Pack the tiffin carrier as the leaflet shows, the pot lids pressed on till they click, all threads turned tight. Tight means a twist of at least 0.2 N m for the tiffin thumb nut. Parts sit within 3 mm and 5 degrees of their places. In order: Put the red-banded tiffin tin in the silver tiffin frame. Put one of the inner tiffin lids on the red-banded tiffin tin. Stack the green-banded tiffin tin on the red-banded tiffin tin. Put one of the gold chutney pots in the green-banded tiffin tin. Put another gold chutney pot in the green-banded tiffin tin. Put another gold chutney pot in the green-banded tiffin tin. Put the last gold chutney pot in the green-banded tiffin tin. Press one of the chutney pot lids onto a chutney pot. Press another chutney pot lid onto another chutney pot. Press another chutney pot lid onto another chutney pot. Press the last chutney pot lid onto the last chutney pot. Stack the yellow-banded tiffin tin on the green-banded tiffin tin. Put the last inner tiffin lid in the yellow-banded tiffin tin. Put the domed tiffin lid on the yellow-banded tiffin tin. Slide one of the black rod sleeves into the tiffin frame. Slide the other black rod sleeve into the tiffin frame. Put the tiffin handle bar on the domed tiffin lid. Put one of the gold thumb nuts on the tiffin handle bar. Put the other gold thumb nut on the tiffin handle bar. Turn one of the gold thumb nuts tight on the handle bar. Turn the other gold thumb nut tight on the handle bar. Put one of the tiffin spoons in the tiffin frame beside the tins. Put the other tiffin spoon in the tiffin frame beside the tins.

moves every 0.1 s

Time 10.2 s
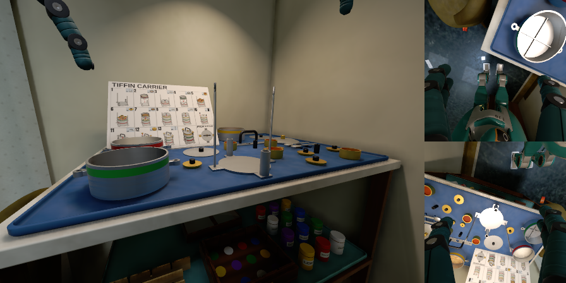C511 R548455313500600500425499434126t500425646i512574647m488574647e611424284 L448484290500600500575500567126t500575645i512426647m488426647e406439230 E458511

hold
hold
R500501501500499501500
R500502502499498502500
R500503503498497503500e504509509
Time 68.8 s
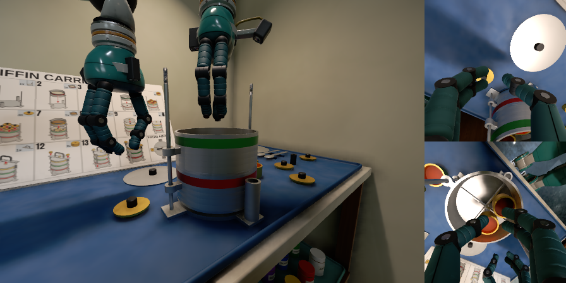C510 R506499314498599485480485403019t500481646i512518647m488517646e580437312 L465513315499600500541500591020t500519646i512482647m488481646e411444265 E478509

R513480532502514499500t500498500i500501500m500502500
R517490541501515499500
R519498545501516499500m500501500
R520507546501517499500i500501500
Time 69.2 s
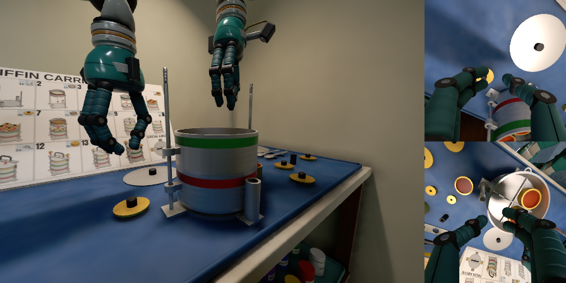C510 R513494330496599487459487410022t500480646i512518647m488519646e584437310 L465513315499600500541500591020t500519646i512482647m488481646e411444265 E478509

R519512546502517500500
R519516545502516500500
R519518544502516499500
R518519544501516499500e495508505
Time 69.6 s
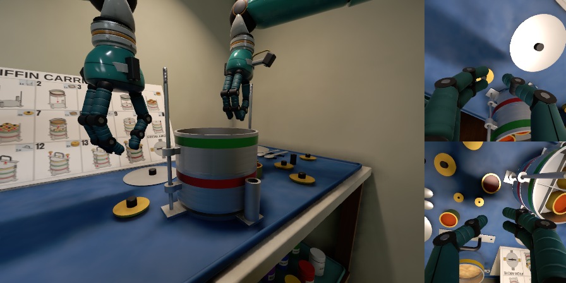C510 R523501352494599490436489424022t500480646i512519647m488519646e585442312 L465513315499600500541500591020t500519646i512482647m488481646e411444265 E478509

R518518544501516500500
R518517544501516500500
R519519544501517500500
R518519543502517500500
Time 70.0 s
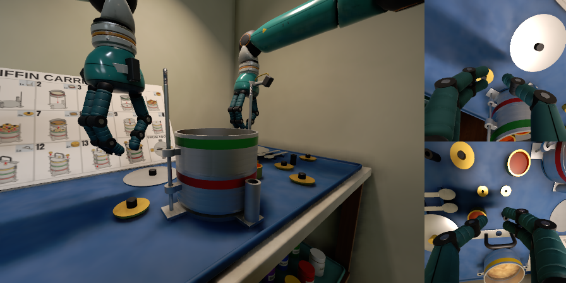C510 R531509371492599493419489442022t500480646i512519647m488519646e581447315 L465513315499600500541500591020t500519646i512482647m488481646e411444265 E478509

R517518541502516500500
R515515535501513500500
R511511526501510501500
R505506515
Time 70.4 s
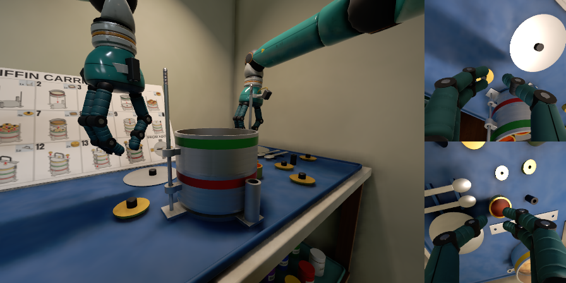C510 R537515383491599495411489456022t500480646i512519647m488519646e574454319 L465513315499600500541500591020t500519646i512482647m488481646e411444265 E478509

hold
R500500500
hold
R500502500
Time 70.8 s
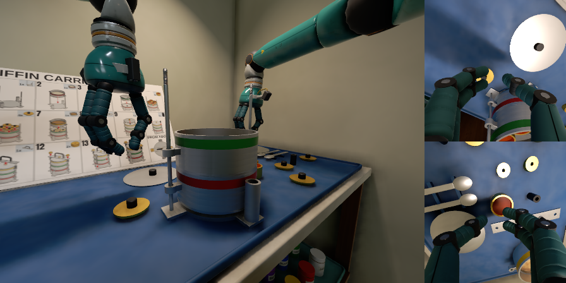C510 R537515385491599496410490457022t500480646i512519647m488519646e573455319 L465513315499600500541500591020t500519646i512482647m488481646e411444265 E478509

R499514500
R499526499
R500530499
R500526500
